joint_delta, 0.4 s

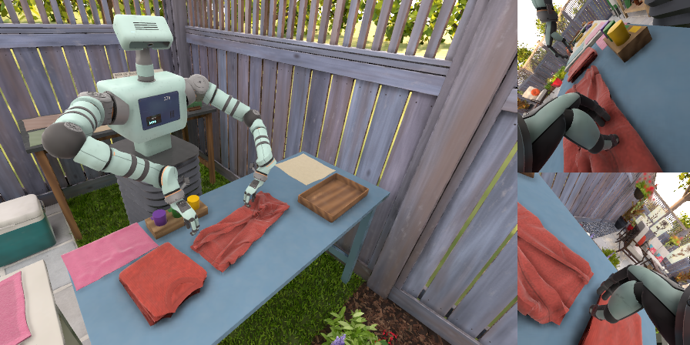R joints 88 60 -113 116 49 -66 129, 473 -202 123, 0 0 -100, 100 -9 0, 19, tips 13 24 105, 18 55 105, 3 55 105. L joints 53 44 -67 77 116 -56 -46, 476 132 36, 0 0 -100, -5 100 0, 25, tips 12 -20 104, 18 -58 105, 3 -58 105. Torso joints 291. Base. Camera 1033 -602 775, -49 69 -53, 80 60 4

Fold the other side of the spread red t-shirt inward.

Ri500500500 L486481503471497505474500t500500500i500499500m500500500 B500500500
